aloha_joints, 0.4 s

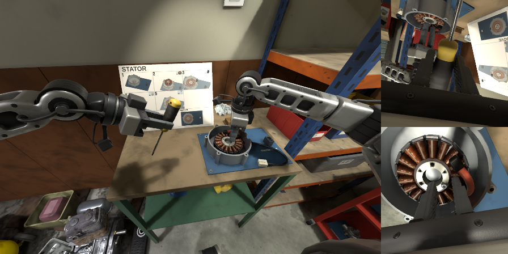R joints 73 58 -70 106 -97 97 166, 432 -273 69, 0 0 -100, 86 -50 0, 24. L joints 90 44 -86 118 -86 37 -3, 421 -24 194, 21 -81 -55, 97 25 0, 30. Torso joints 377. Base. Head -14 40. Camera 122 -21 419, 74 -19 -65, -25 -97 0
[1.564, 0.768, -1.498, 2.056, -1.501, 0.644, -0.055, 0.27, 1.265, 1.010, -1.225, 1.844, -1.701, 1.692, 2.895, 0.22, 0.377, 0.000, 0.000, 0.000, -0.250, 0.701]

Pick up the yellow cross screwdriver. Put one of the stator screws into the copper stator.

[1.564, 0.769, -1.497, 2.056, -1.501, 0.644, -0.055, 0.18, 1.340, 0.958, -1.202, 1.748, -1.667, 1.767, 2.372, 0.22, 0.377, 0.000, 0.000, 0.000, -0.249, 0.701]
